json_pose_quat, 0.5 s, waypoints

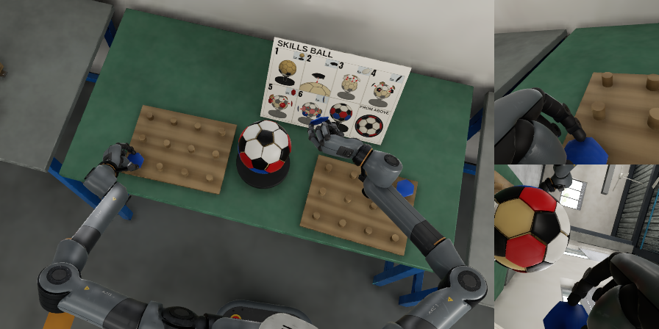R 689 -62 1045, 85 45 -29, -35 88 34, 20, tips 15 21 123, 26 71 125, 6 45 64, -14 43 56. L 580 510 827, 18 -37 -91, -84 -54 5, 20, tips 16 -21 124, 26 -71 125, 6 -45 64, -14 -43 57. Base. Camera 103 66 2334, 32 5 -95, 14 -99 0
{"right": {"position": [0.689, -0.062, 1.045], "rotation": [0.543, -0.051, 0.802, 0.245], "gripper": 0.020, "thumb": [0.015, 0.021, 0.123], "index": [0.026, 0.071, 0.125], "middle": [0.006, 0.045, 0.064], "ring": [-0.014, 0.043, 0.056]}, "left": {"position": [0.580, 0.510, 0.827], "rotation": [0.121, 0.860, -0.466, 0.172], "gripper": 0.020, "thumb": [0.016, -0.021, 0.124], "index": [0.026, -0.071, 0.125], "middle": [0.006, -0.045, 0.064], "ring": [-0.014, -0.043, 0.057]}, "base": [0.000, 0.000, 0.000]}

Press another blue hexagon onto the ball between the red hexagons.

{"right": {"position": [0.624, -0.031, 1.015], "rotation": [0.604, -0.296, 0.705, 0.223], "gripper": 0.005, "thumb": [0.017, 0.034, 0.121], "index": [0.025, 0.058, 0.122], "ring": [-0.013, 0.043, 0.056]}, "left": {"position": [0.580, 0.510, 0.825], "rotation": [0.122, 0.858, -0.469, 0.170], "gripper": 0.005, "thumb": [0.017, -0.030, 0.122], "index": [0.025, -0.063, 0.123], "middle": [0.006, -0.045, 0.065], "ring": [-0.013, -0.043, 0.057]}, "base": [0.000, 0.000, -0.001]}
